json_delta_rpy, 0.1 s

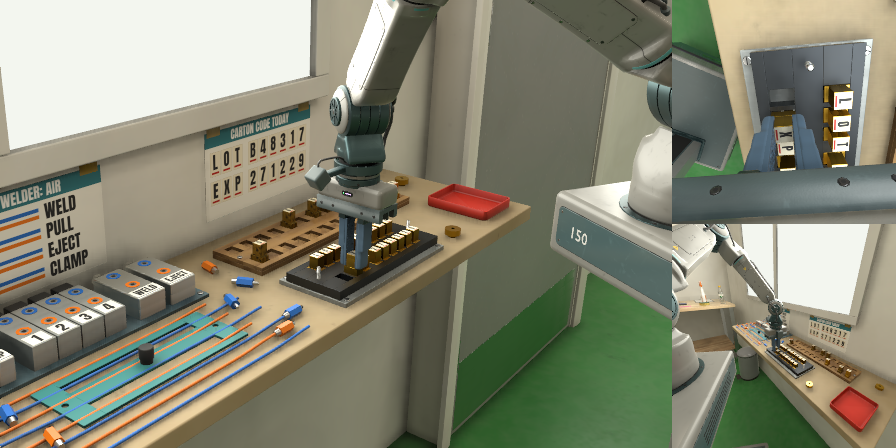R 399 -282 806, 1 1 -100, 48 -88 0, 15. Base. Camera 930 763 1329, -40 -84 -37, -91 42 3

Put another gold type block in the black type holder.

{"arm": {"position": {"x": 0.3, "y": -0.5, "z": -3.3}, "grip": 0.00}}
